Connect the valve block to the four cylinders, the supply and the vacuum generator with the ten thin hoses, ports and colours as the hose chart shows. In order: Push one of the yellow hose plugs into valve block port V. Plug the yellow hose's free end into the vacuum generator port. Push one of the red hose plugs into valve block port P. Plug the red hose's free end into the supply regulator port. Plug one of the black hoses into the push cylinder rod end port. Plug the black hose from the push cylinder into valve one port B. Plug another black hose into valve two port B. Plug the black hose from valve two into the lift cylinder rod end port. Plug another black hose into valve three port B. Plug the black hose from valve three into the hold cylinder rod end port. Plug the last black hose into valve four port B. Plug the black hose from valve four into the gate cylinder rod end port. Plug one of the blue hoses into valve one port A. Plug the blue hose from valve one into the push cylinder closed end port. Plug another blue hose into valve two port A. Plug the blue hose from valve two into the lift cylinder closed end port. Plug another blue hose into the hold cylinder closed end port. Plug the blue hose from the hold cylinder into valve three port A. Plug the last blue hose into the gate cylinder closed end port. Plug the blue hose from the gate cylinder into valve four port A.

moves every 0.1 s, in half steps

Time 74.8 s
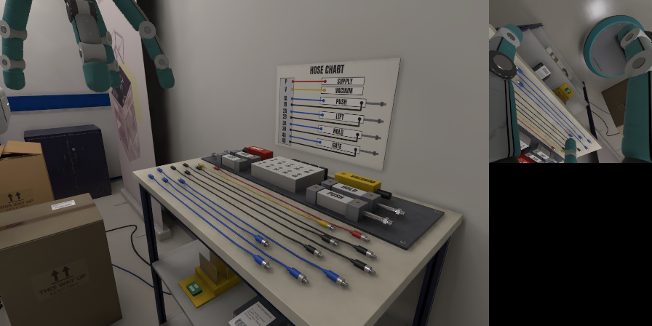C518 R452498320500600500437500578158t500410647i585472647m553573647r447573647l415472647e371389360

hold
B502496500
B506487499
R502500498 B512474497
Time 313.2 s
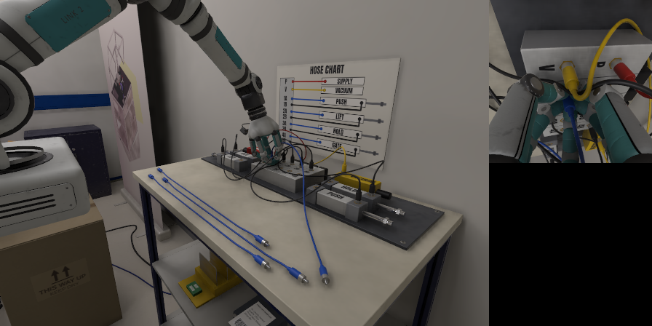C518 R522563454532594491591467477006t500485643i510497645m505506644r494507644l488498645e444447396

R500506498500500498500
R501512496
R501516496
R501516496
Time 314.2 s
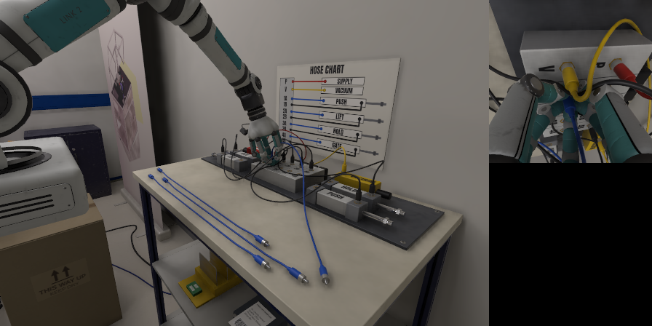C518 R522563454533594492591466477006t500485643i510497645m505507645r494508644l488499645e444448396

R501500496t500502500i496501495m499498496r502498497l506499495
R501498496t500494503i509497501m507509502r494509502l493495501
Rt500493503i511496501m507510502r493509502l492495501
Rt500493503i511496502r494508503l492495502
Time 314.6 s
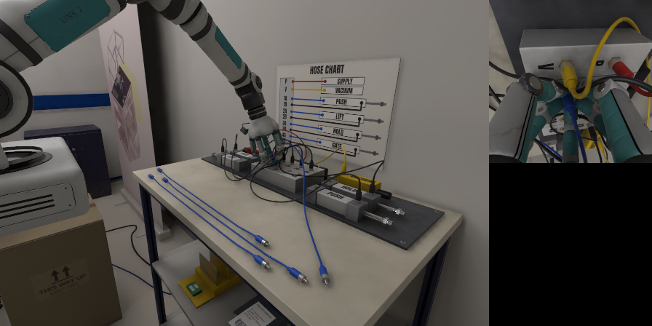C518 R522563454533594492591466477018t500481645i516495645m510513645r490513645l483495645e444447396

Rt500494503i509497502
R496502497l499500501
Rt500494503i504499501r498502501
R496500497
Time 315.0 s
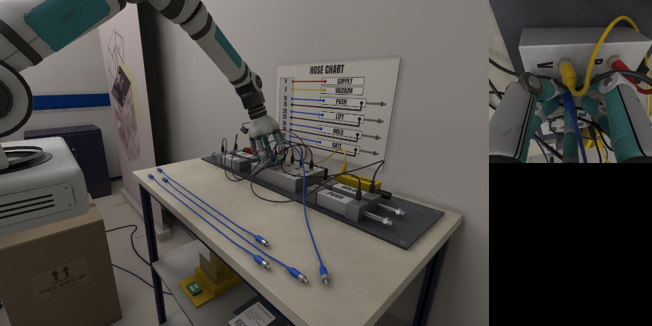C518 R522562454533594492591466477026t500480646i523493647m513517647r487517647l479493647e444447396

R496478497t500494502i501499500
R496448497t500495502
R499416496500498500500t500499500i499500500r501500500
R499398492502492502500t500503499
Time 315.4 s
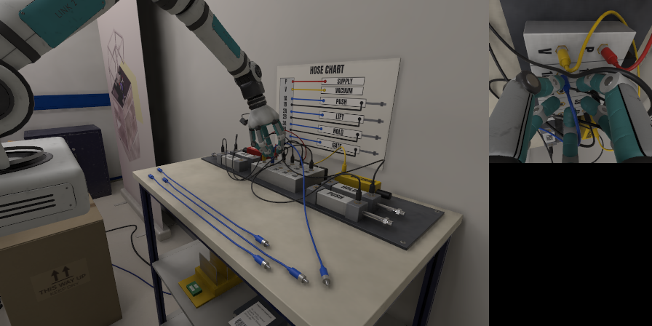C518 R522552454533594492591466477030t500474648i524492647m513517647r486518647l479493647e441442393

R502394472501482506500i497501500
R506402444501470510500t500503499
R510438413500462514500
R512478389500458514500
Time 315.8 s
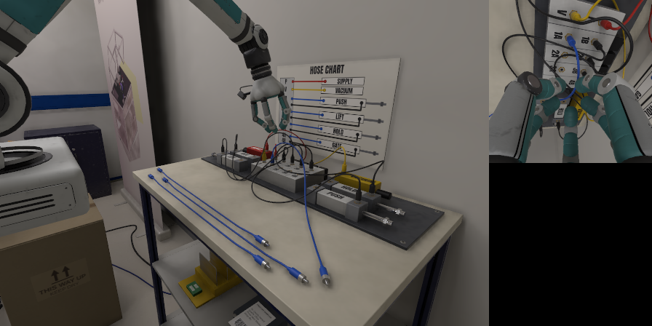C518 R523532443527596499596473497028t500478647i521493647m513517647r488518647l479493647e436432380

R513506379498454516500
R514516377496450516500
R514520377495446518500
R511518378494444517500
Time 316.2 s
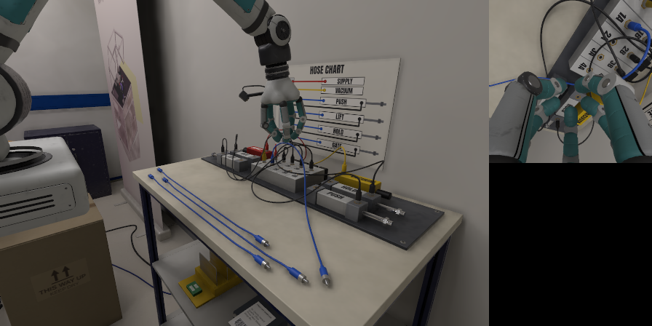C518 R526535416515599505593484533027t500478647i521493647m513517647r488518647l479493647e437427368

R511518378490444517500
R511518378488444514500
R513520381488442514500
R511520380486444512500
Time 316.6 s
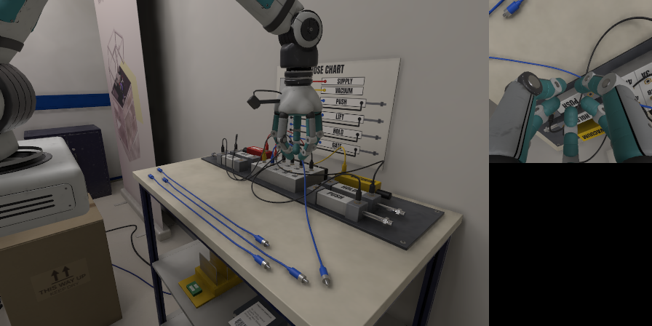C518 R528540389501600502571498570027t500478647i521493647m513517647r488518647l479493647e442428360

R511518380484446510500
R511518380482448510500
R511522382483452508500
R510526386485456504500
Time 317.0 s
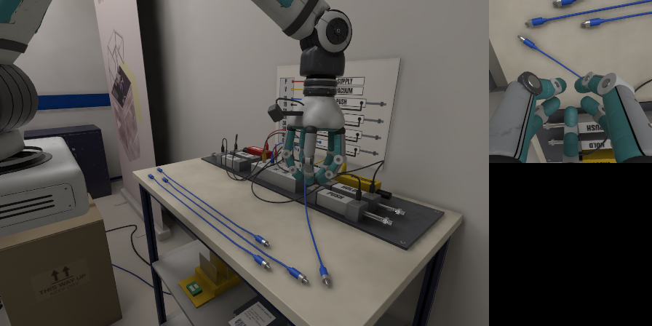C518 R530544363495599490538511592027t500478647i521493647m513517647r488518647l479493647e447430354

R508540402488462502500
R507552422488468502500
R505562450490476501500
R501564476494484499500
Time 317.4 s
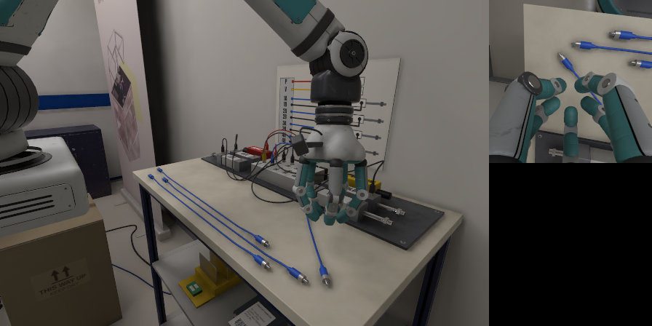C518 R532556345497598481515519597027t500478647i521493647m513517647r488518647l479493647e452434350

R499554492496492499500
R498540500
R498520502
hold
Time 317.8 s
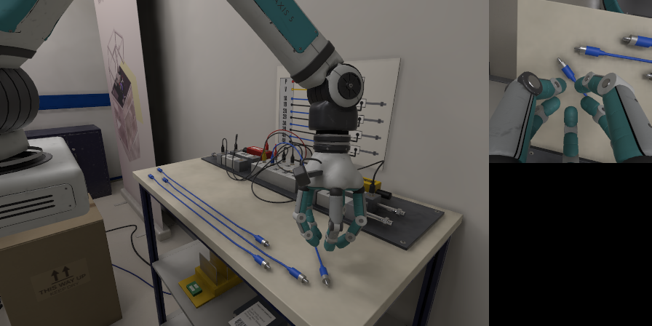C518 R532565344497598480511521597027t500478647i521493647m513517647r488518647l479493647e456437350

R498498500
hold
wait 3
R498498502
hold
